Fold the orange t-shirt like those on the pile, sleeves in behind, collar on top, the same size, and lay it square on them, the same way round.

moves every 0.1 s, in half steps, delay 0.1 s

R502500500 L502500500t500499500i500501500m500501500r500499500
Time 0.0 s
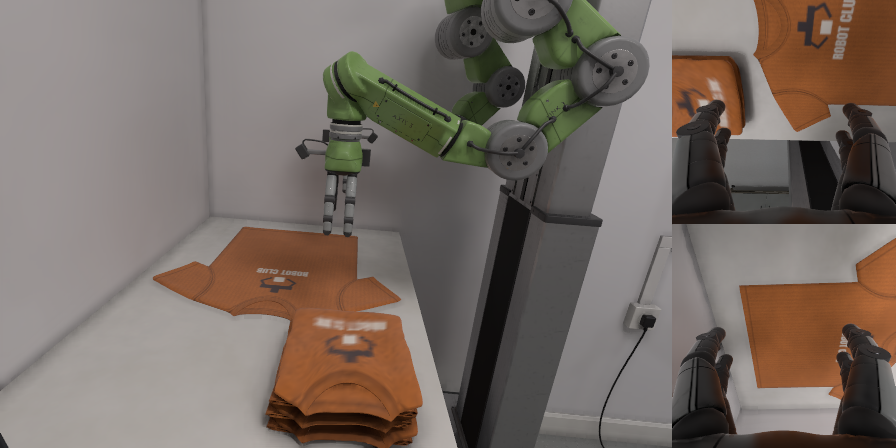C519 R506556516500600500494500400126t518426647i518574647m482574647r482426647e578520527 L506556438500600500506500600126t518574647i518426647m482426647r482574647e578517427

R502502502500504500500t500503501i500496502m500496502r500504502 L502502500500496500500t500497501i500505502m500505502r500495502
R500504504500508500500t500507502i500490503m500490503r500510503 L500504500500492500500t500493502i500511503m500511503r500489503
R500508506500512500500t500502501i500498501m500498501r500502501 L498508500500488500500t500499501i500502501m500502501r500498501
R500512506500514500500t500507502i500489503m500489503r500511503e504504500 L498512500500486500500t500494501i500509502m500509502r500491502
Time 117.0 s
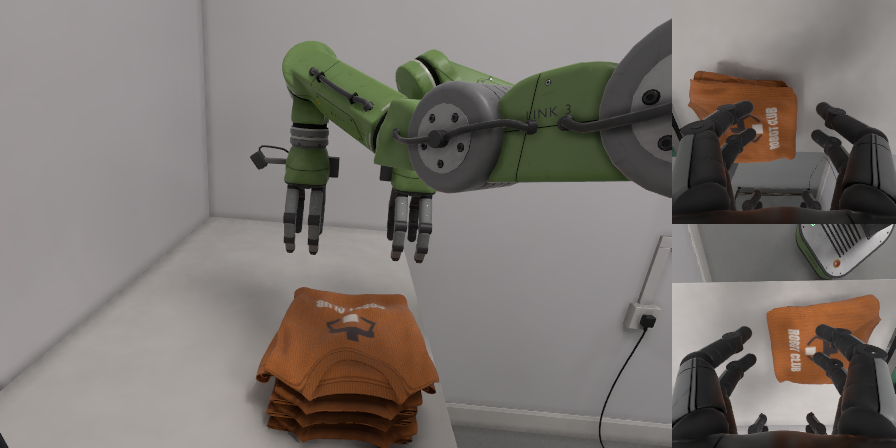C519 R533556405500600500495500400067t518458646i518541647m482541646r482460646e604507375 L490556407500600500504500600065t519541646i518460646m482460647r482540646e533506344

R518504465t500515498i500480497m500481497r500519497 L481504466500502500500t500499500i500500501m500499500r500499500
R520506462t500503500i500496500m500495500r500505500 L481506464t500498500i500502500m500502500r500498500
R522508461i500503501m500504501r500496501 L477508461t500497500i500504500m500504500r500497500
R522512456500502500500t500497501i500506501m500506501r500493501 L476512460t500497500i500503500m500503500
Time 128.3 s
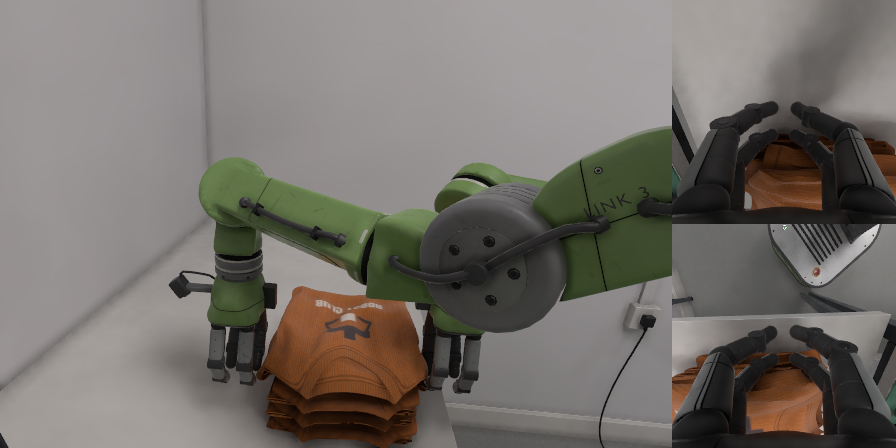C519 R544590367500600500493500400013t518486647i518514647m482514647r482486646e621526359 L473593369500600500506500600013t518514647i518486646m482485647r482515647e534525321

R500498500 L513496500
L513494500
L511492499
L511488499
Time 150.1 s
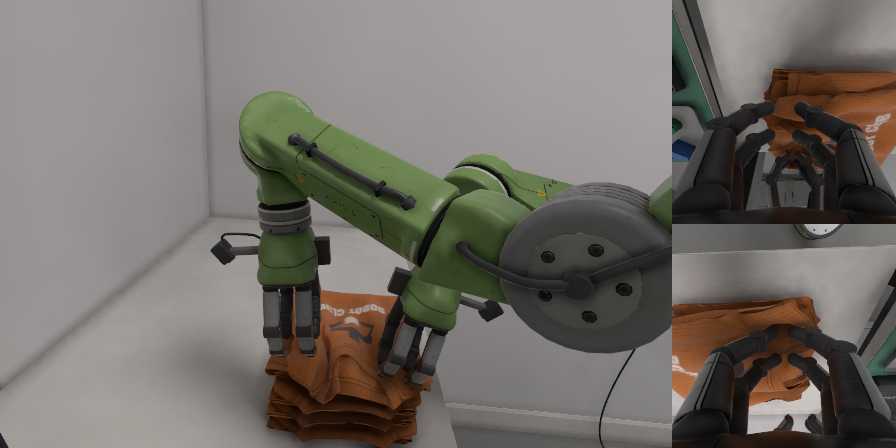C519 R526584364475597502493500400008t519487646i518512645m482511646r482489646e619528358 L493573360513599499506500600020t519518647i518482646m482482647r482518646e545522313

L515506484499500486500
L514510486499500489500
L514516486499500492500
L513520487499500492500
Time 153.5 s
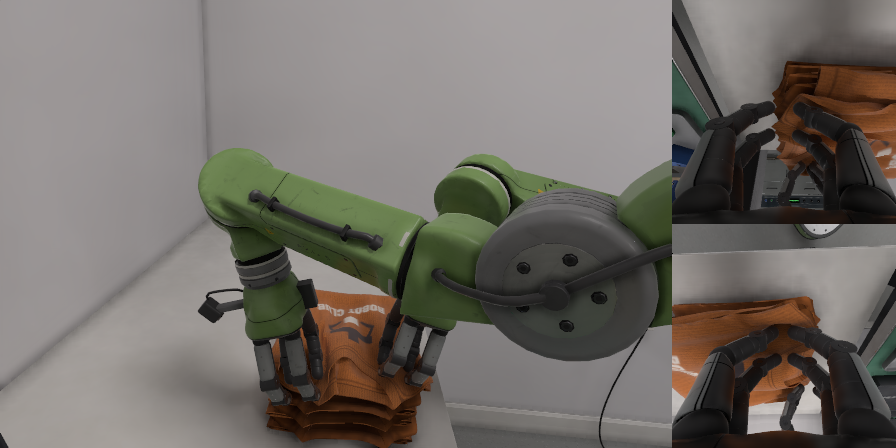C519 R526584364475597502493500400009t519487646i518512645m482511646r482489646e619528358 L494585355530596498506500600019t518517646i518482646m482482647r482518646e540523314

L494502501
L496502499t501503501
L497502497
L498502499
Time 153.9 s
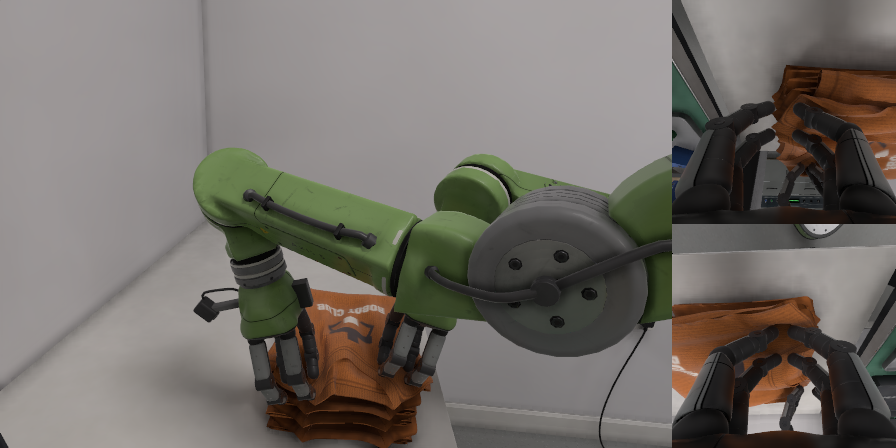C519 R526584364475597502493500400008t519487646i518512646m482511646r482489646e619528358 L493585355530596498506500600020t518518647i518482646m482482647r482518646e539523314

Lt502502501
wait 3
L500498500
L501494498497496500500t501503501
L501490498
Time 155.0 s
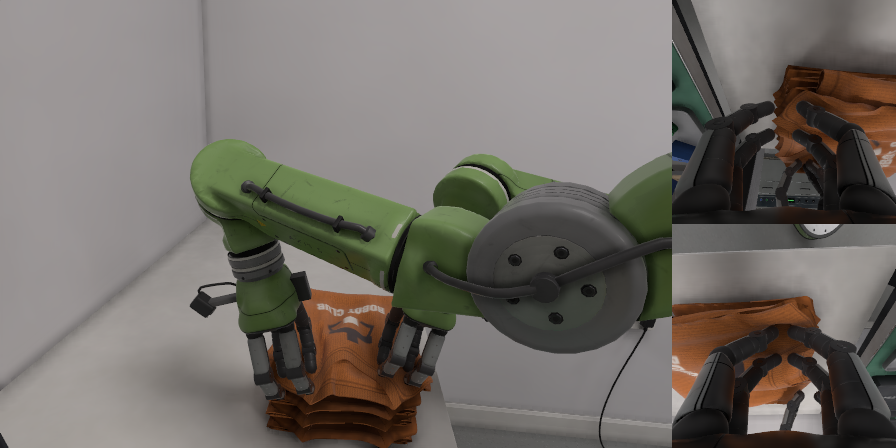C519 R526584364475597502493500400008t519487646i518512646m482511646r482489646e619528358 L493583355529596498502501600023t519521647i518481646m482481647r482519646e539522314

L500482500497492500500i500499500m500499500
L502482501497492500500
L502482501497492500500t500501500i500499500m500499500r500501500
L502484501496488499500m500499500
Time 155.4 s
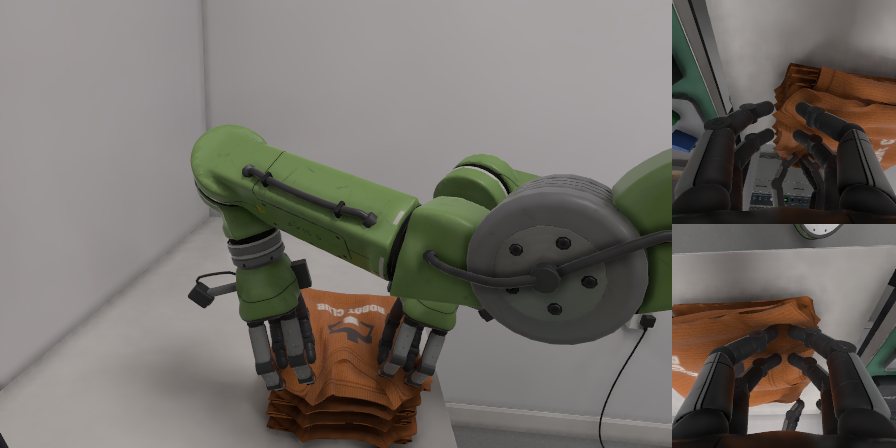C519 R526584364475597502493500400008t519487646i518512646m482511646r482489646e619528358 L492579355529596498496503600023t519520647i518480647m482481647r482519646e539520314

L502486501496484499500t500502500i500498500m500498500r500503500
L499488502493478499500i500498500m500498500
L497488503490472500500t500502500i500497500m500497500r500503500
L497488507488470498500t500502500i500497500
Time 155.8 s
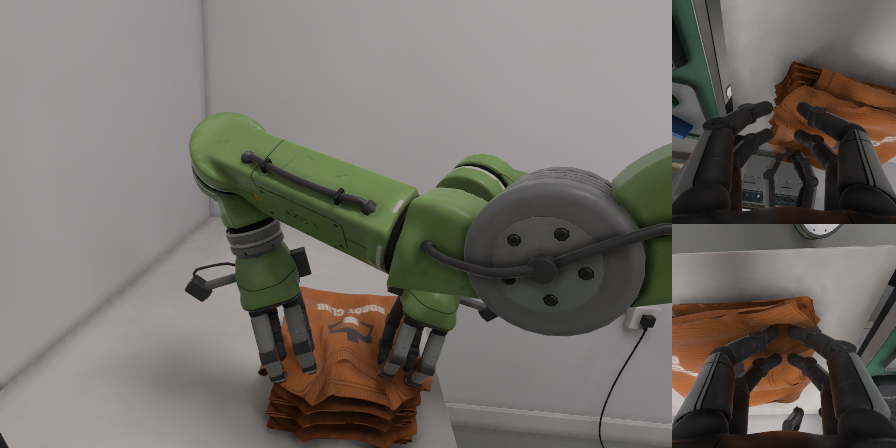C519 R526584364475597502493500400008t519487646i518512646m482511646r482489646e619528358 L492576355530595498482508598027t519522647i518479647m482479647r482522647e538519315

L495488509488470498500t500502500m500497500r500502500
L494488511488468498500t500503500i500497500m500497500r500503500
L491488514488466498500
L493490515488466498500t500503500i500497500m500497500r500503500
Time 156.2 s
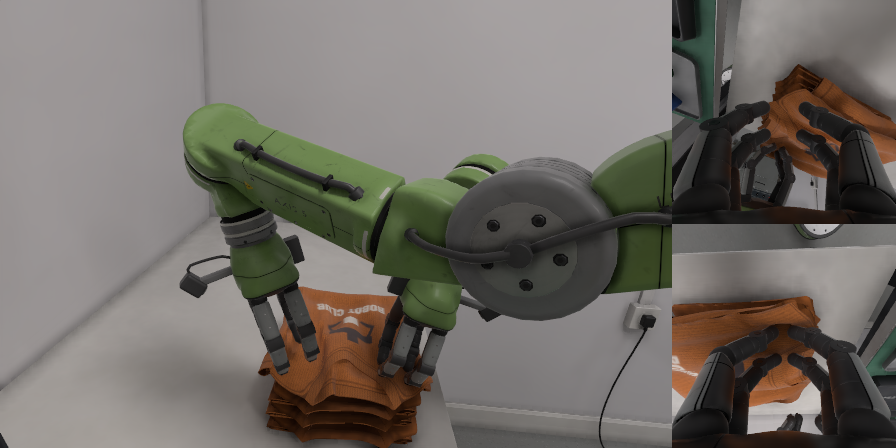C519 R526584364475597502493500400008t519487646i518512646m482511646r482489646e619528358 L490574357532595497459517590033t519525647i518476647m482475647r482524647e534518317

L493490515488468498500
L490490515490468500500t500503500i500497500m500497500r500504500
L492490516490466500500r500503500
L494494513488466498500t500503500i500496500m500496500r500504500
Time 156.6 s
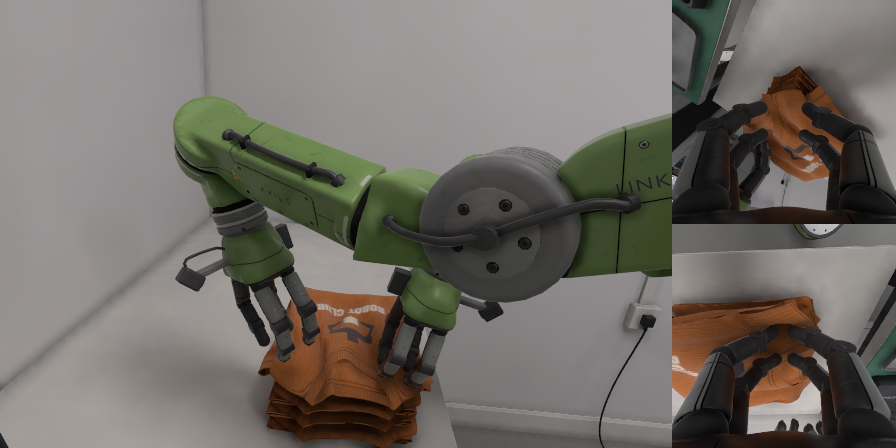C519 R526584364475597502493500400008t519487646i518512646m482511646r482489646e619528358 L488572360534594497441523577038t519527647i518473647m482473647r482527647e531517320

L494496513488468498500m500498500r500502500
L496498512490470500500t500503500i500497500m500497500r500503500
L498498512490472500500i500498500
L498500512490474500500t500503500i500497500m500497500r500503500
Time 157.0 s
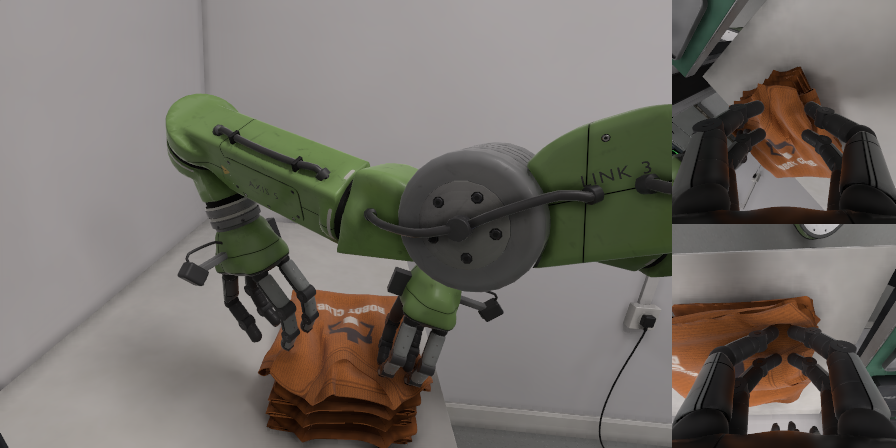C519 R526584364475597502493500400008t519487646i518512646m482511646r482489646e619528358 L486572364536593498423531556046t519531647i518469647m482469647r482531647e528517322

L498502509490476500500
L498504509490476500500t500502500i500497500m500497500r500502500
L498504509493478499500t500502500r500502500
L501504508493478499500t500502500i500498500m500498500r500502500
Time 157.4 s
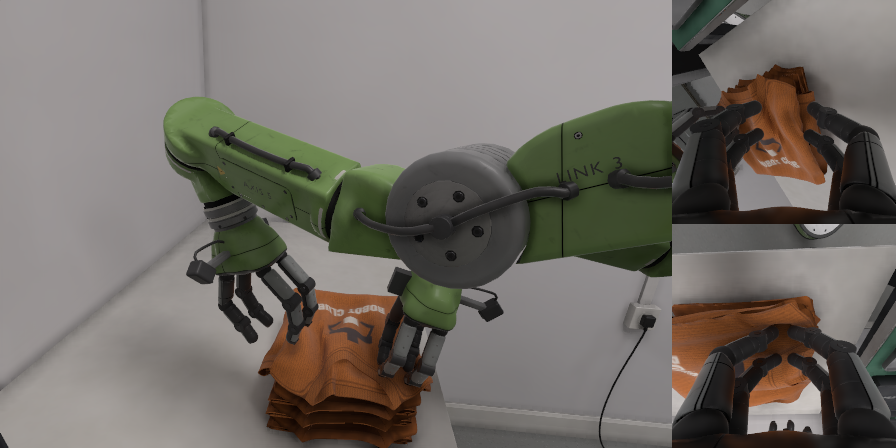C519 R526584364475597502493500400008t519487646i518512646m482511646r482489646e619528358 L486573366537593497415535538051t519533647i518466647m482467647r482533647e526518324

L501506508493480499500t500502500i500498500m500498500r500503500
L499506507493482499500m500498500r500502500
L501506506493482499500t500502500i500498500m500498500r500502500
L501506506493484499500
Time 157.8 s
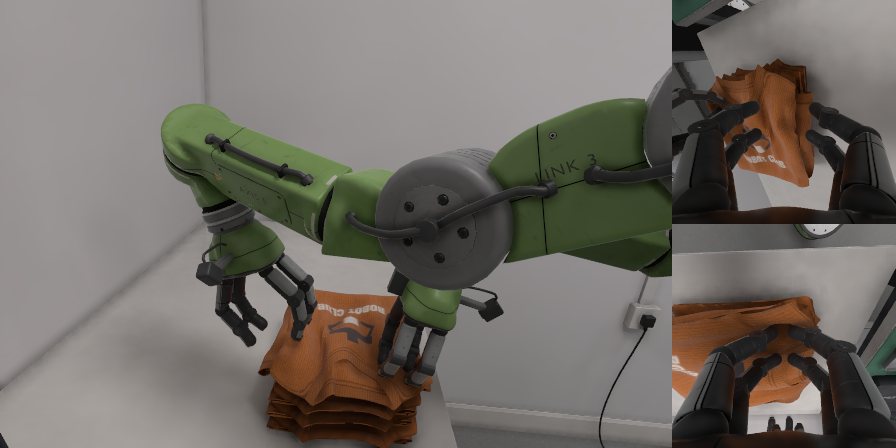C519 R526584364475597502493500400008t519487646i518512646m482511646r482489646e619528358 L485574368538592498410538523055t519535647i518465647m482465647r482536647e524519325

L501506506494486501500t500502500i500498500m500498500r500502500
L502504504494486501500r500501500
L502504504494488501500r500501500
L502504504497490500500
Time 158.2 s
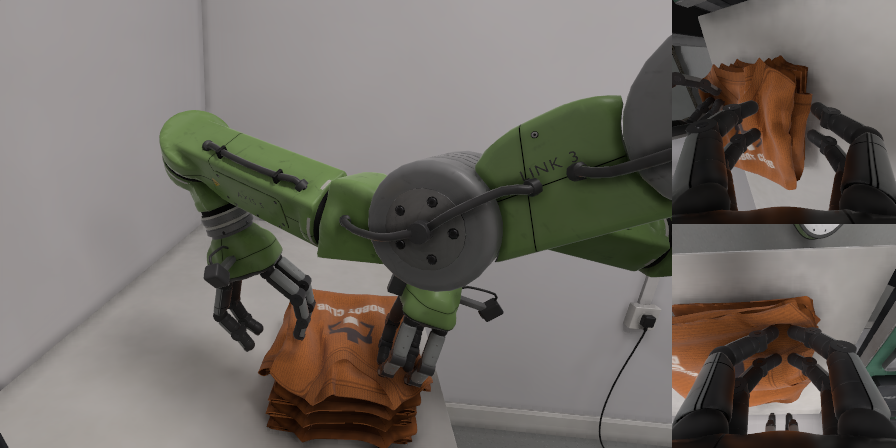C519 R526584364475597502493500400008t519488646i518512646m482511646r482489646e619528358 L485576369539592497409539511058t519537647i518463647m482463647r482537647e523520326

L503504503497492500500
L504500501497494500500
hold
L503498500
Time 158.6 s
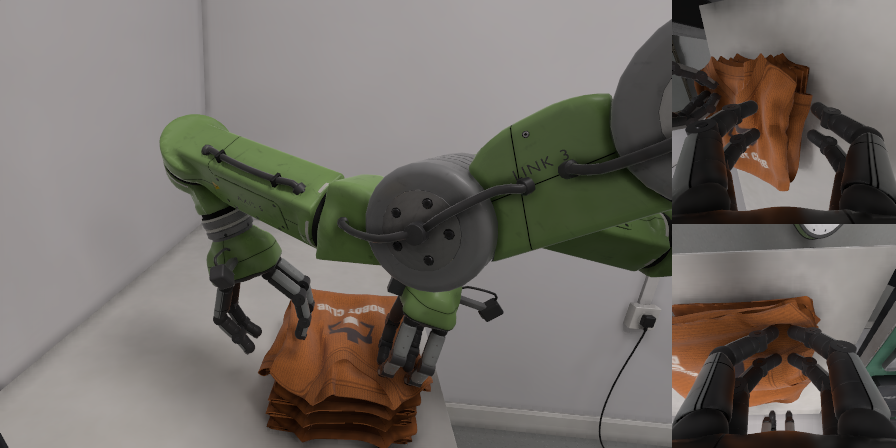C519 R526584364475597502493500400008t519488646i518512646m482511646r482489646e619528358 L485577370539592497408539505059t519537647i518463647m482463647r482537647e523520327

hold
hold
L503500500
L506502499
L507502501
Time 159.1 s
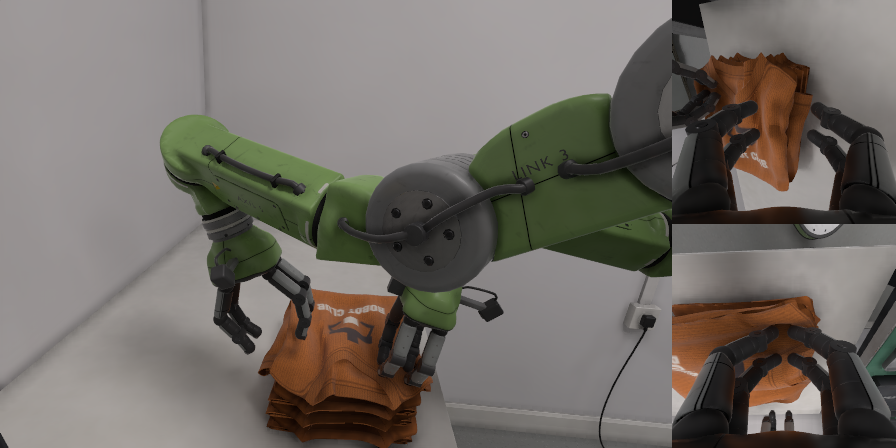C519 R526584364475597502493500400008t519488646i518512646m482511646r482489646e619528358 L485577370539592497408539505059t519537647i518463647m482463647r482537647e523520327

L507504501
L507504501
L509504502
L512506502
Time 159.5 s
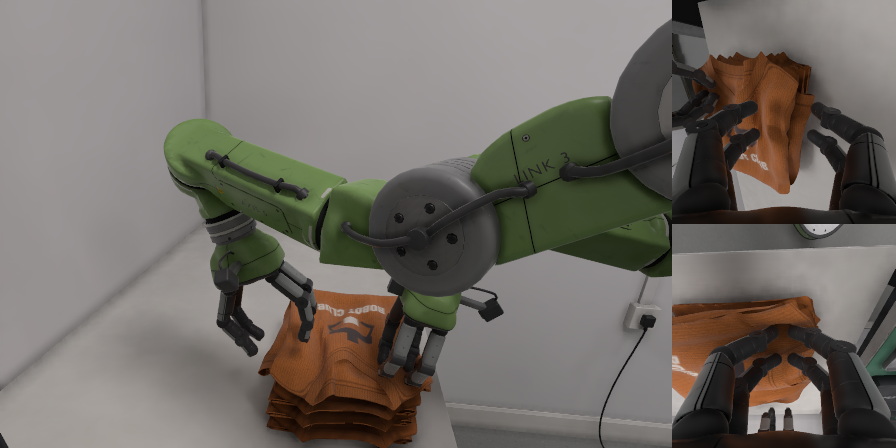C519 R526584364475597502493500400008t519488646i518512646m482511646r482489646e619528358 L486578370539592497408539506059t519537647i518463647m482463647r482537647e524521327

L512506502
L510506500
L510506500
L513506500
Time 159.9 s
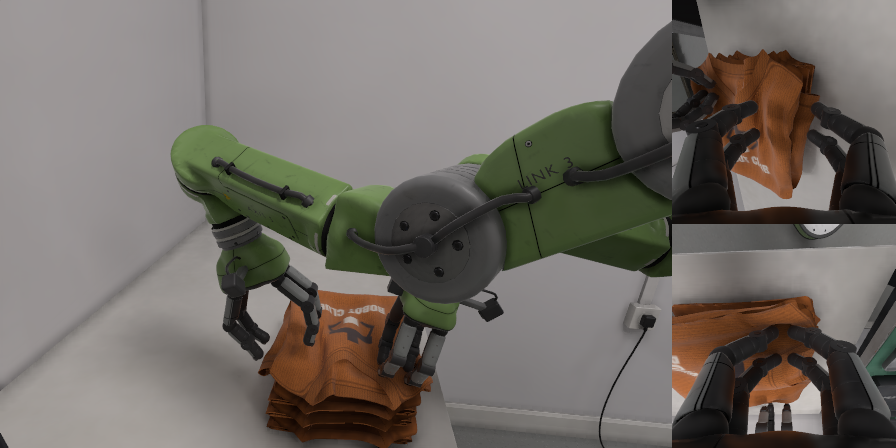C519 R526584364475597502493500400008t519488646i518512646m482511646r482489646e619528358 L488580371539592497408539506059t519537647i518463647m482463647r482537647e526522326

L514506499
L514506499
L514506499
L516506500
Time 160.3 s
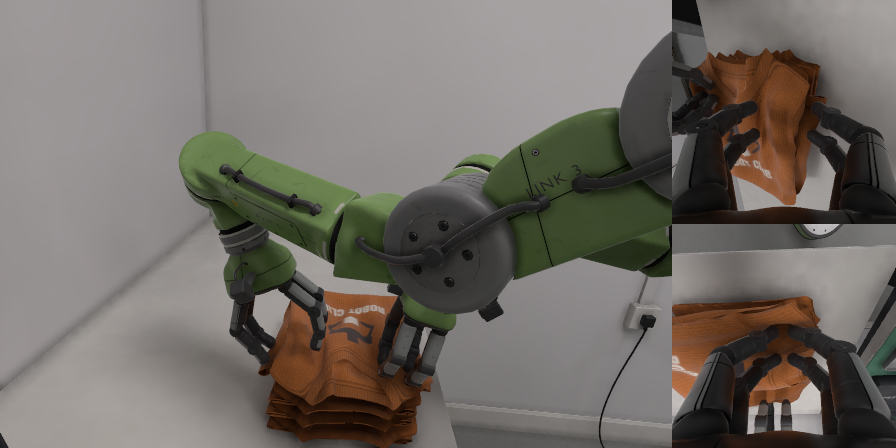C519 R526584364475597502493500400008t519488646i518512646m482511646r482489646e619528358 L490582370539592497408539506059t519537647i518463647m482463647r482537647e528524325

L516504500
L515502497
L515502497
L517502498
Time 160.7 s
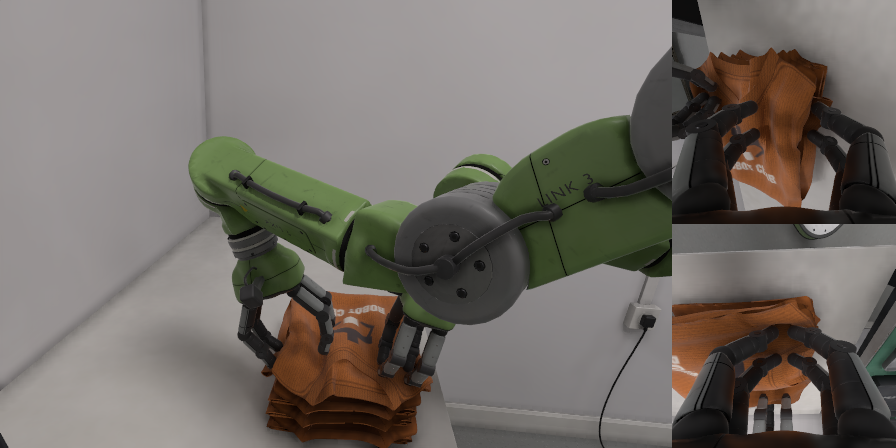C519 R526584364475597502493500400008t519488646i518512646m482511646r482489646e619528358 L493583370539592497408539506060t519538647i518463647m482463647r482538646e530526324

L517500498
L518502500
L517502498
L517502498
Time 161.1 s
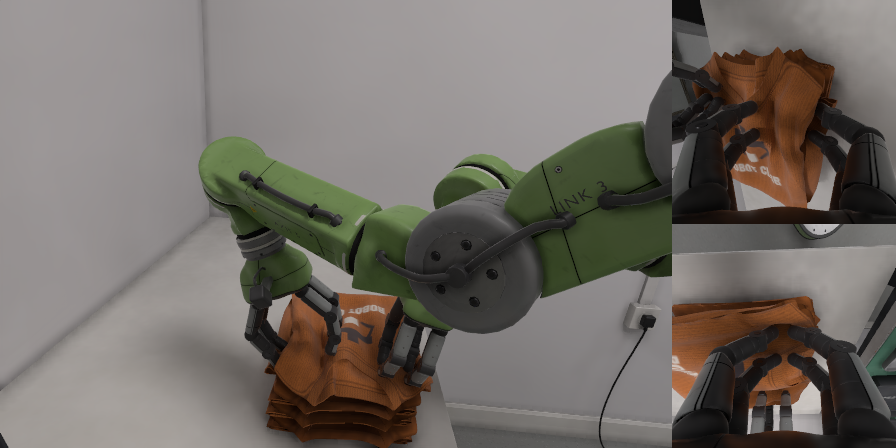C519 R526584364475597502493500400008t519488646i518512646m482511646r482489646e619528358 L495583370538592497408538506060t519539647i518463647m482463647r482538646e532527324

L514502499t499498500
L514502499
L513502497
L511502499t500499500
